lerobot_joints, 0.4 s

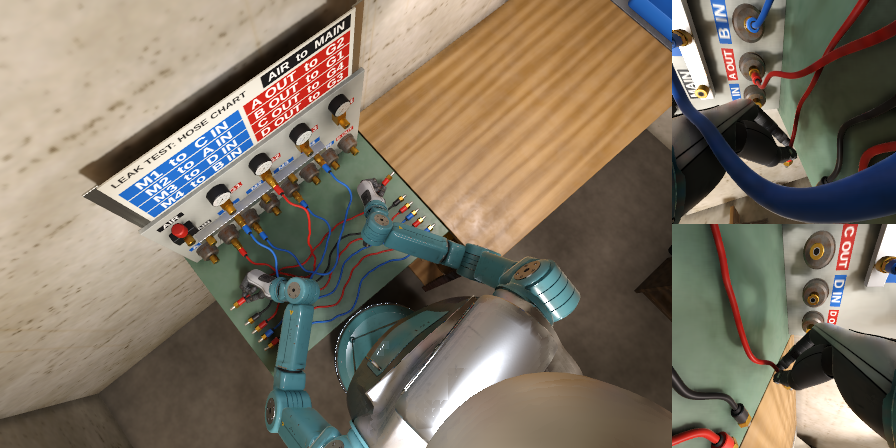R joints 16 12 -32 97 -38 -85 16, 470 -268 903, 1 -71 -71, 100 -1 2, 0, tips 12 41 124, 17 55 127, 7 44 64. L joints 25 17 -49 95 -29 -95 28, 469 236 903, 1 71 -71, -100 -2 -2, 0, tips 14 -38 125, 16 -57 126, 7 -44 64. Torso joints 411. Base. Camera 236 106 2104, 19 -16 -97, -64 -77 0
{"right_j1.pos": 15.5, "right_j2.pos": 12.0, "right_j3.pos": -32.4, "right_j4.pos": 97.2, "right_j5.pos": -37.7, "right_j6.pos": -85.2, "right_j7.pos": 15.6, "right_grip.pos": 0, "right_thumb_x.pos": 11.6, "right_thumb_y.pos": 40.5, "right_thumb_z.pos": 124.4, "right_index_x.pos": 16.9, "right_index_y.pos": 54.9, "right_index_z.pos": 126.6, "right_middle_x.pos": 6.7, "right_middle_y.pos": 44.3, "right_middle_z.pos": 63.5, "left_j1.pos": 25.1, "left_j2.pos": 17.0, "left_j3.pos": -49.1, "left_j4.pos": 94.6, "left_j5.pos": -29.5, "left_j6.pos": -95.0, "left_j7.pos": 27.9, "left_grip.pos": 0, "left_thumb_x.pos": 14.3, "left_thumb_y.pos": -38.5, "left_thumb_z.pos": 124.9, "left_index_x.pos": 15.8, "left_index_y.pos": -57.0, "left_index_z.pos": 126.4, "left_middle_x.pos": 6.5, "left_middle_y.pos": -44.2, "left_middle_z.pos": 64.1, "t1.pos": 410.8, "forward.pos": 0.0, "left.pos": 0.0, "turn_left.pos": 0.0}

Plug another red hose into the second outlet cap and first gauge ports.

{"right_j1.pos": 15.5, "right_j2.pos": 12.0, "right_j3.pos": -32.4, "right_j4.pos": 97.2, "right_j5.pos": -37.7, "right_j6.pos": -85.2, "right_j7.pos": 15.7, "right_grip.pos": 0, "right_thumb_x.pos": 15.7, "right_thumb_y.pos": 51.7, "right_thumb_z.pos": 121.1, "right_index_x.pos": 18.7, "right_index_y.pos": 39.6, "right_index_z.pos": 121.3, "right_middle_x.pos": 6.7, "right_middle_y.pos": 45.1, "right_middle_z.pos": 62.3, "left_j1.pos": 25.3, "left_j2.pos": 16.9, "left_j3.pos": -49.0, "left_j4.pos": 94.3, "left_j5.pos": -29.5, "left_j6.pos": -94.8, "left_j7.pos": 27.9, "left_grip.pos": 0, "left_thumb_x.pos": 16.3, "left_thumb_y.pos": -52.5, "left_thumb_z.pos": 121.0, "left_index_x.pos": 17.9, "left_index_y.pos": -43.1, "left_index_z.pos": 121.4, "left_middle_x.pos": 6.5, "left_middle_y.pos": -45.0, "left_middle_z.pos": 63.2, "t1.pos": 410.9, "forward.pos": 0.0, "left.pos": 0.0, "turn_left.pos": 0.0}
